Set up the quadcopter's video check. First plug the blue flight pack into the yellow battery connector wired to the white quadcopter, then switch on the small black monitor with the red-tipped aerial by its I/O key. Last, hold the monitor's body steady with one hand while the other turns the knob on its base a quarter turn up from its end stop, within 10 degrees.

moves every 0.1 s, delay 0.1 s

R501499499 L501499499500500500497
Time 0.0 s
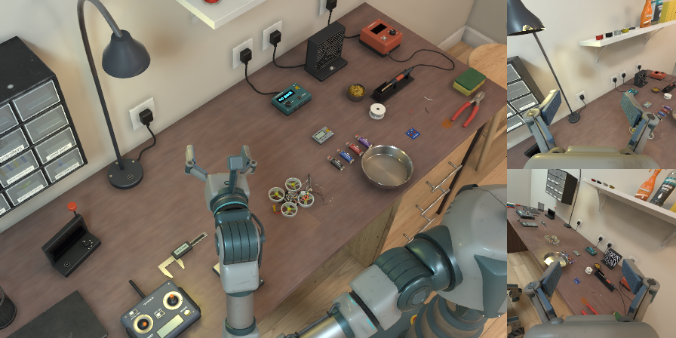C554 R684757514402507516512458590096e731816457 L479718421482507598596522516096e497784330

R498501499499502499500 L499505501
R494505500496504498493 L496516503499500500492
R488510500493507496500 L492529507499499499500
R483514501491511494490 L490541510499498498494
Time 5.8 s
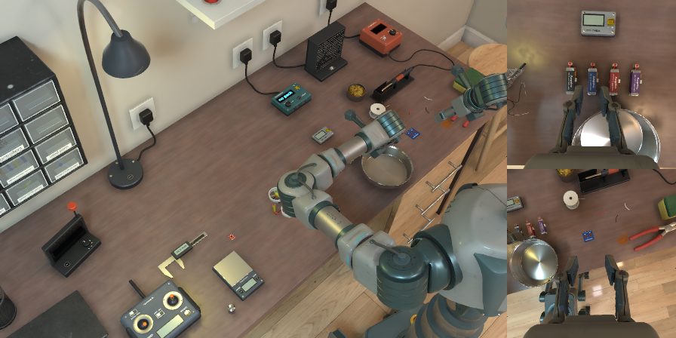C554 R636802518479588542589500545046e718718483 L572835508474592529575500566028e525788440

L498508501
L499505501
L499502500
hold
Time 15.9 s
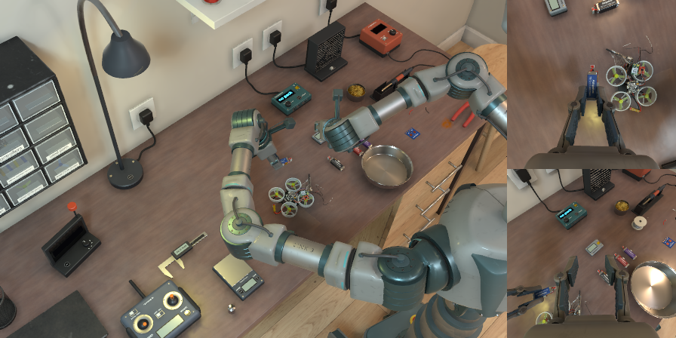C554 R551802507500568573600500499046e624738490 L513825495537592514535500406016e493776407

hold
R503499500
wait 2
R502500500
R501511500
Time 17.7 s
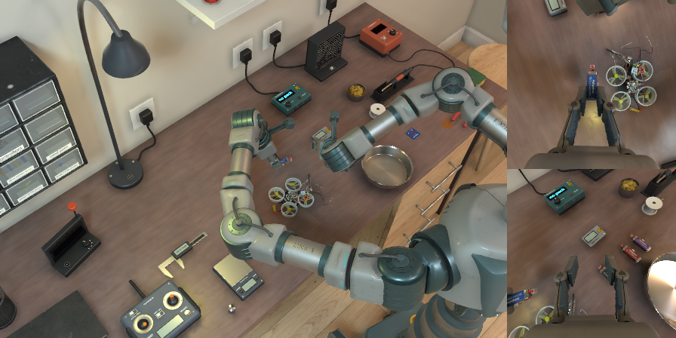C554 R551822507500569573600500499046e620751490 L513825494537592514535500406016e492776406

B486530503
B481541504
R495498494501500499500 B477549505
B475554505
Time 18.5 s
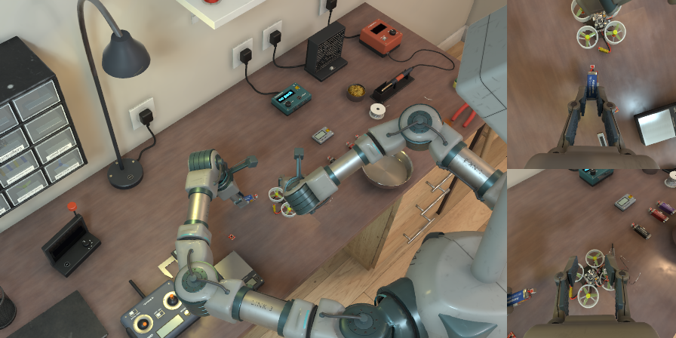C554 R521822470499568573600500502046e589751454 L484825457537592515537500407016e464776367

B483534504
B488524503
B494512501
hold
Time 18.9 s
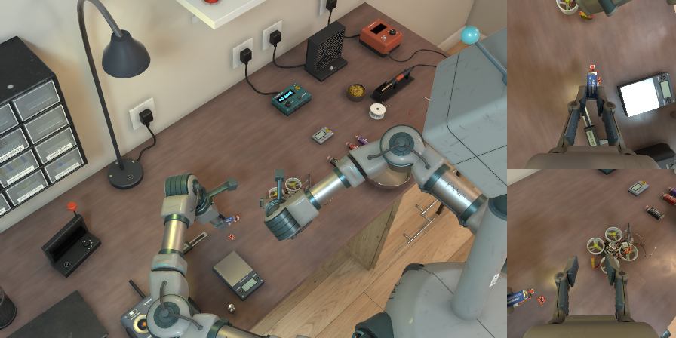C554 R511822457498568573600500503046e583750445 L474825444537592516538500408016e458776357

hold
hold
hold
R498498497
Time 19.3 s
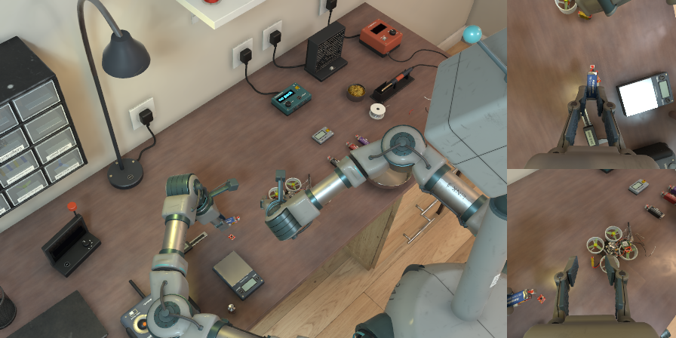C554 R513822459498569573600500503046e583750445 L476825445536592515538500408016e458776357

hold
hold
hold
hold
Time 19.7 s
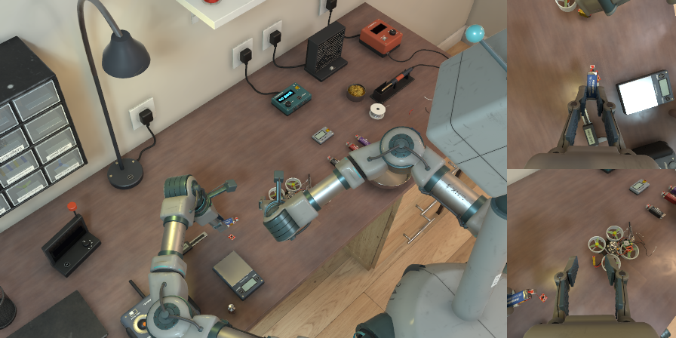C554 R511822458498568573600500503046e582751444 L474825444537592515538500408016e457776356

R502502502500500500467
R503507504500499500500
R503512506
R503515508500498501500
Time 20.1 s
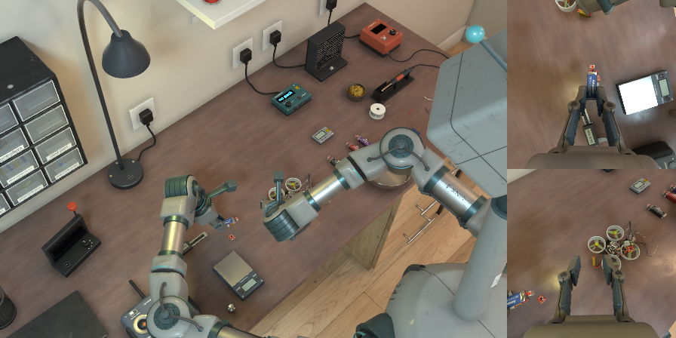C554 R512825459497568573600500504021e582753445 L475825444536592515538500408016e457776356

R503516508
R503515506500499500500
R503512504500499500500
R502510502
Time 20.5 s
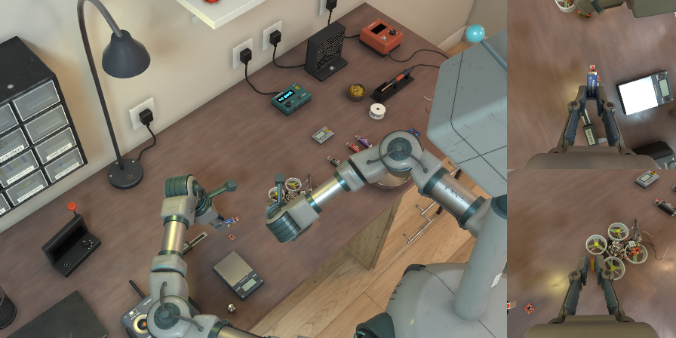C554 R513832462496569573600500506013e583757446 L475825444536592515538500408016e457776356

R502508501
R501507499
R501507499
R502507500
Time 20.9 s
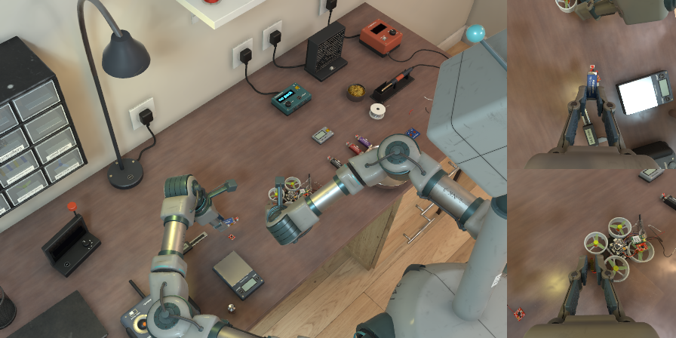C554 R513837463495568573600500506013e582760446 L475825444536592515538500408016e457776356

R502505500
R501503500
hold
R501501499
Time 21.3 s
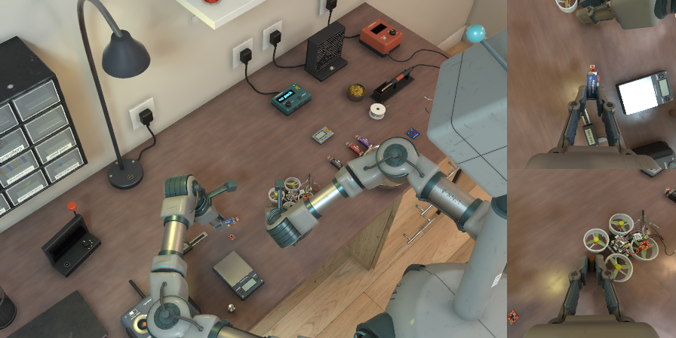C554 R513839463495568573600500506014e582761445 L475825444536592515538500408016e457776356

R501501500500499500493
hold
hold
hold
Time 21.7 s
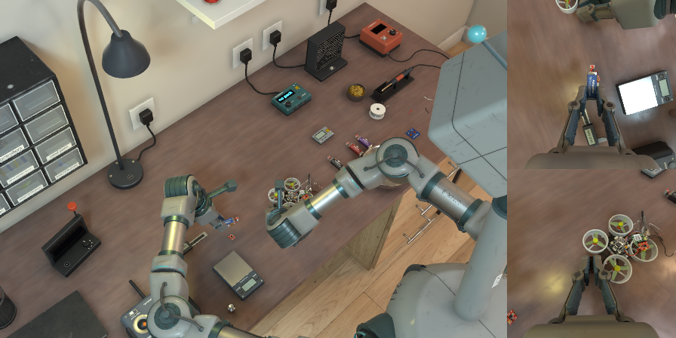C554 R513839463495568573600500507006e582761445 L475825444536592515538500408016e457776356

hold
R501501499500500501497
hold
R501501499499500500500
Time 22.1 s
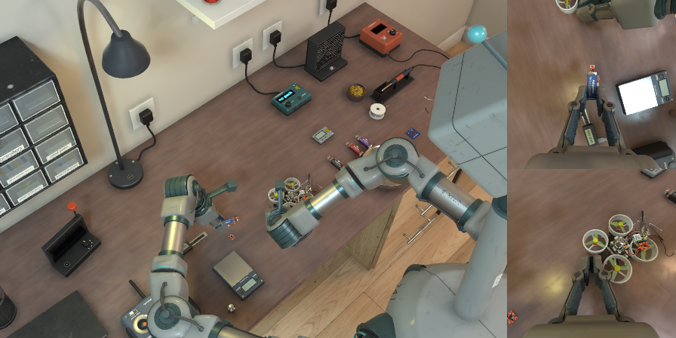C554 R513839463495567574600500507006e582761445 L475825444536592515538500408016e457776356

hold
hold
R500499499499496500500
R500497499499492500500
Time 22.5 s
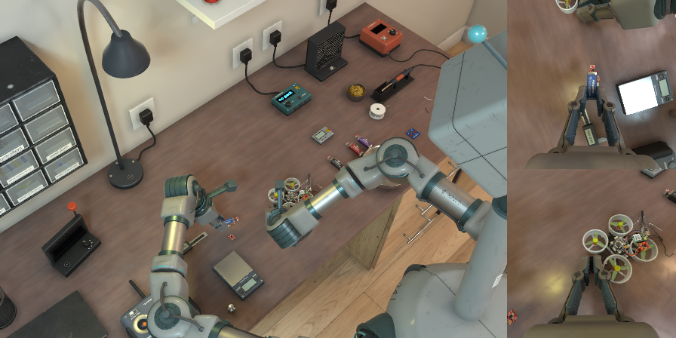C554 R513839463494568573600500509006e583761446 L475825444537592515538500408016e457776356

R500496499500488501500
R500495499500484501500
R501495498500482500500e513487509
R501496498500482500500
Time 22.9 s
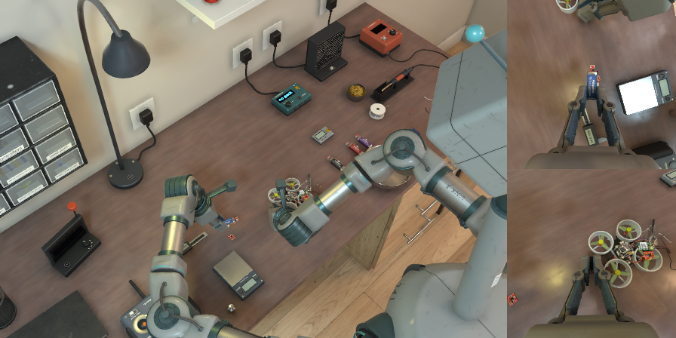C554 R512838462477568570595500531005e588756450 L475825444537592515538500408016e457776356

R500497499499482500500
R500498499499482500500
R501498498500483500500
R501499498500483500500
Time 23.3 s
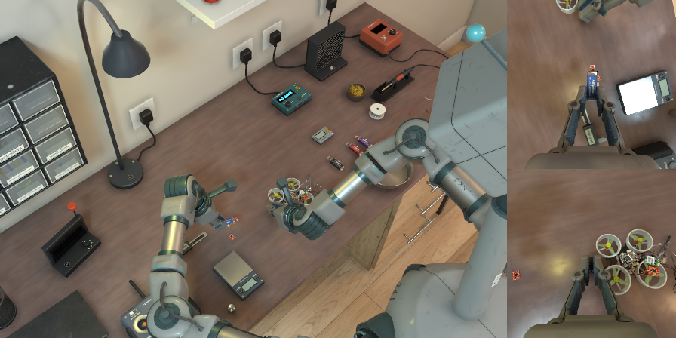C554 R512837462460568561584500555006e595753454 L475825444537592515538500408016e457776356

R501498499500482501500e515496508
R501498498499482501500
R501499498499482500500e518502509
R502499498500482500500e522509511
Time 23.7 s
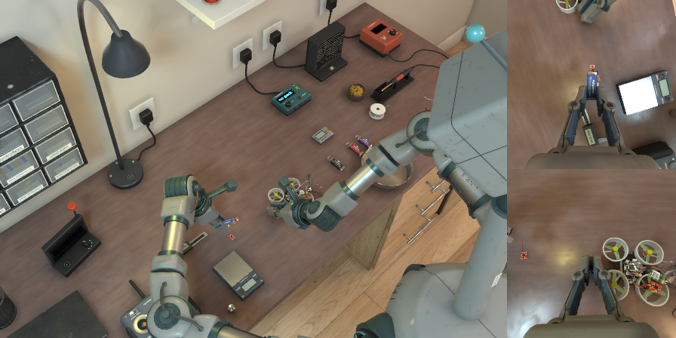C554 R512837461445568548566500575006e603751458 L475825444537592515538500408016e457776356

R502499498500483500500e524510511
R501499498499483500500e521512509
R501498499500482501500e521510508 L504500500
R502499498500482501500e517509506 L507503501
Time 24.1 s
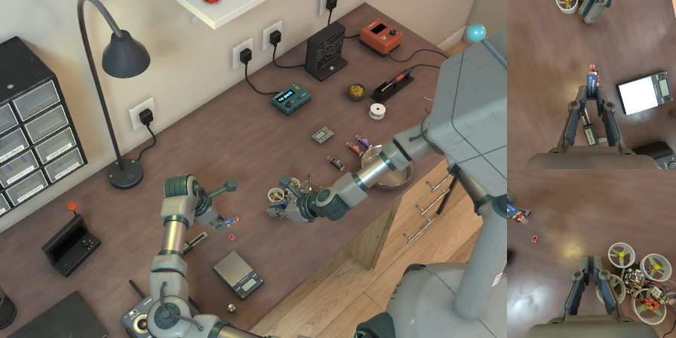C554 R512837461434568532543500590006e613755462 L475825444537592515538500408016e457777356

R501498498500483500500e513504504 L510505504
R501498499500483500500e508499502 L512506505
R502499499499482500500e505496501 L514507504
R502498499499482500500 L514507504
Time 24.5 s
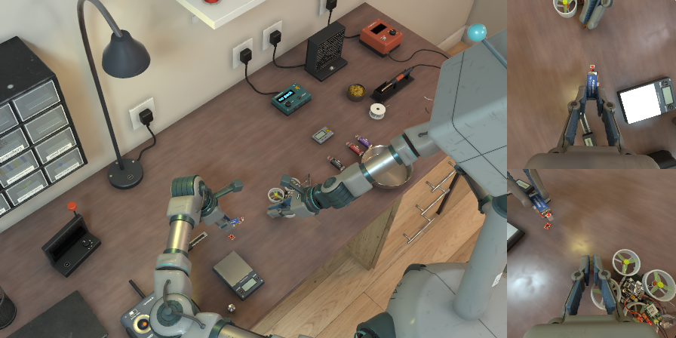C554 R512837460428569513518500598006e618755463 L480828446536592515538500408016e459778358

R501498498500482501500 L514507505
R501498498500483501500 L514507505500501500500
R502499498500483500500 L514507505
R502498499500482500500e472477487 L513507505
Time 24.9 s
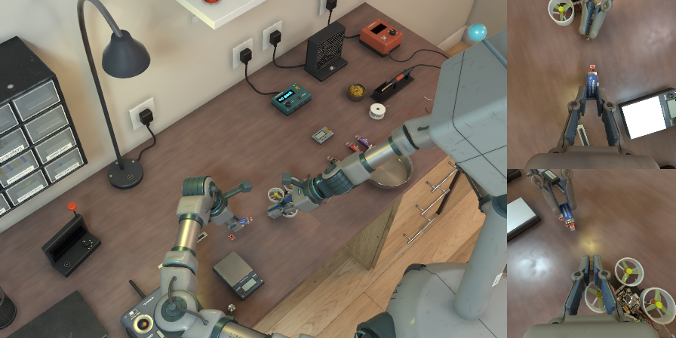C554 R512838460427568494491500600006e613747461 L486832449537592514537500407016e461780361

R502498499500483500500 L513507504
R501497499500483500500e480494490 L514507504
R502499498500486499500 L512505503
R503500498500490499500e492506498 L508503503
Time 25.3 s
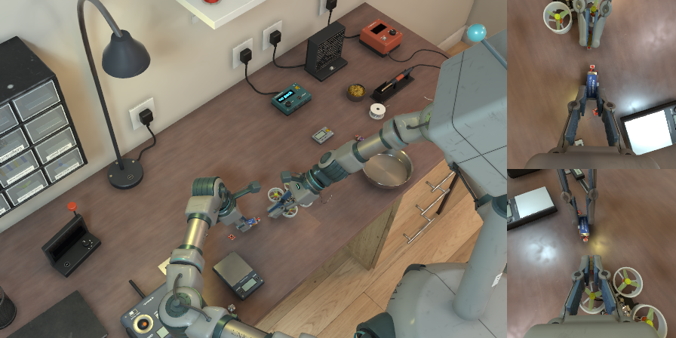C554 R512838459431568476467500594006e605743457 L491836451537592514537500407016e462782363

R503499499500495500500
L502498500
hold
hold
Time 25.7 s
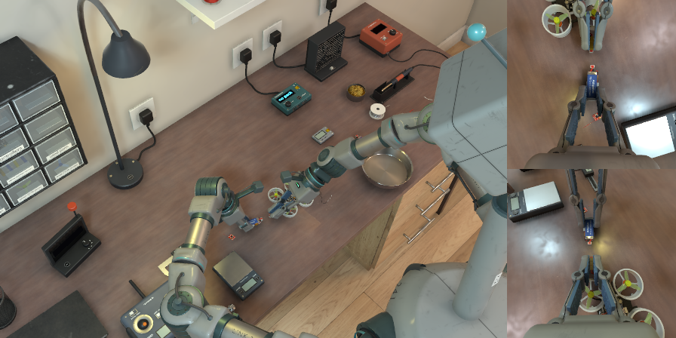C554 R513838459432568473463500593006e606744457 L491836451537592515537500407016e463783364

hold
hold
L502498499
R500498499
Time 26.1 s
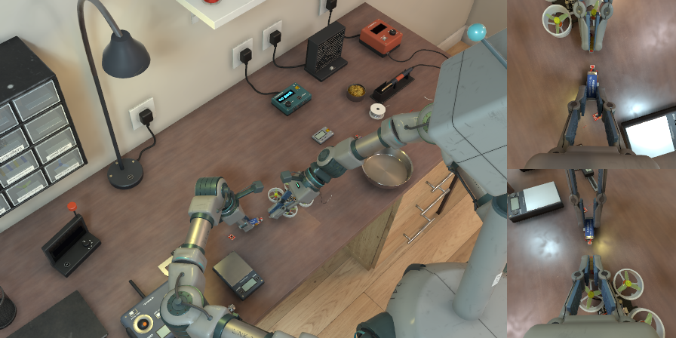C554 R513838459432568473463500593006e606744457 L491836451537592515537500407016e463783364

L502498500
hold
R501499500
hold
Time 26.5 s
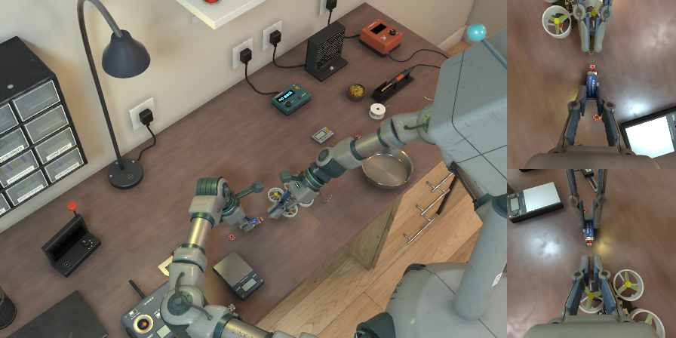C554 R512838459432568473463500593006e605744457 L492836451537592515537500407016e463783364

hold
hold
L504500501
L507501503
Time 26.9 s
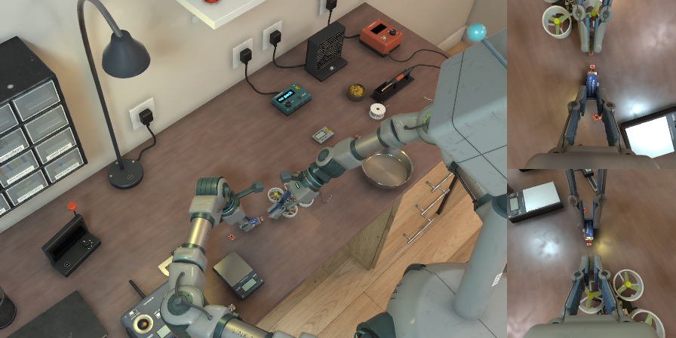C554 R512838459432568473463500593006e605744457 L492837451537592515537500407016e463783364

L508501504
L507500503
L506499502
L505498501
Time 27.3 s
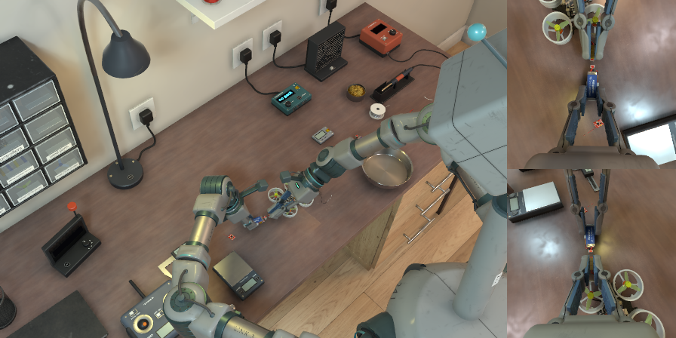C554 R512838459432568473463500593006e605744457 L495837453537592515537500407016e464783366

L503498501
L502498500
hold
hold
hold
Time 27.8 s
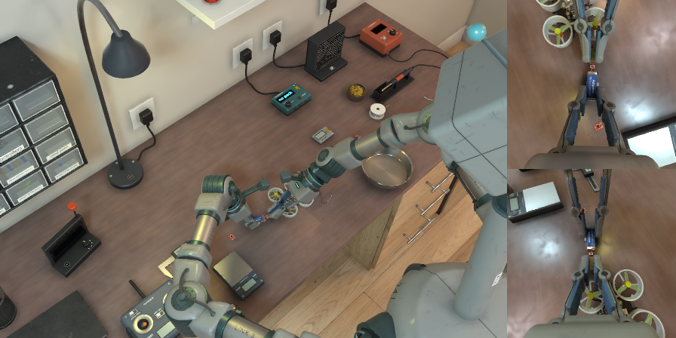C554 R512838459432568473463500593006e605744457 L495837453537592515537500407016e464783366

L502499500
L503499501
L504499501
L503498500
L503498500
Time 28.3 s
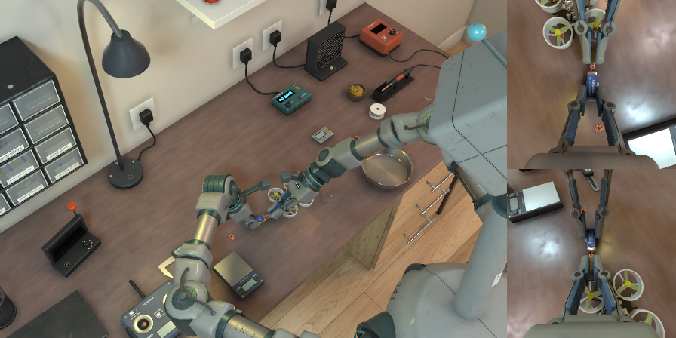C554 R512838459432568473463500593006e605744457 L496838454537592515537500407016e465783367

L503498500
hold
L502498499
L501498499
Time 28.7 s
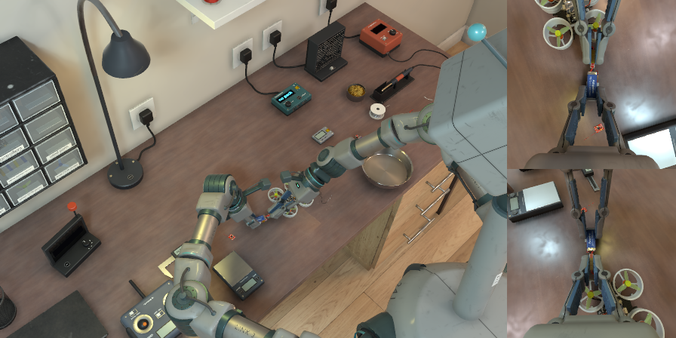C554 R513838459432568473463500593006e605744457 L496838454536592515537500407016e465783367

L500498499
L499498499
hold
hold
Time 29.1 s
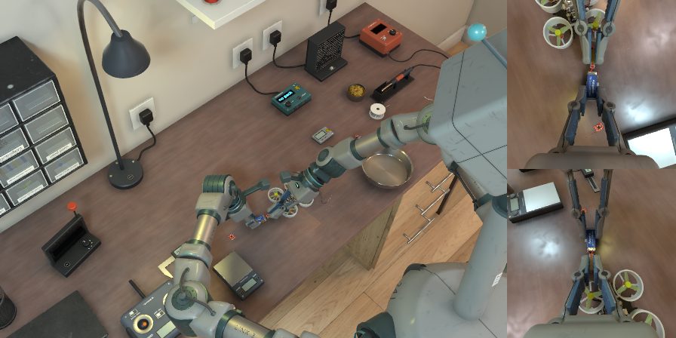C554 R512838459432568473463500593006e605744457 L496837454537592515537500407016e465783367

hold
L501498499
R502498499500500500508 L502498500
hold
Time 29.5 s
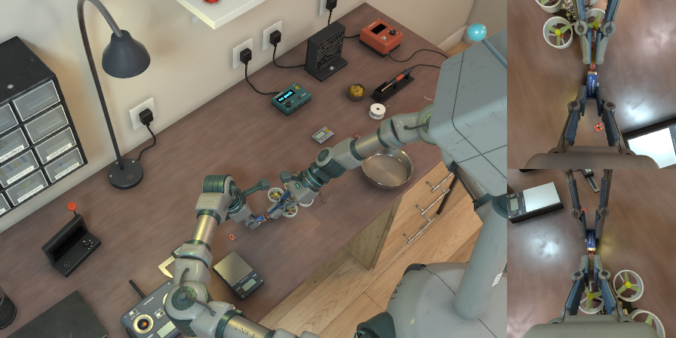C554 R512838459432568473463500593008e605744457 L496838454537592515537500407016e465783367

hold
hold
L501499499
L501500499
